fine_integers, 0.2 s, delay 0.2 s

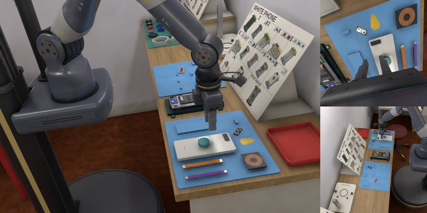R 474 -214 71, 1 1 -100, 1 -100 -1, 34. Base. Camera 316 -914 593, 2 85 -53, 99 -10 -12
47394,-21422,7090,-31350,-174,-158,3400,0,0,0

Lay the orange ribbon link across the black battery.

46103,-30830,5765,-31461,-332,-153,3400,2,-6,0
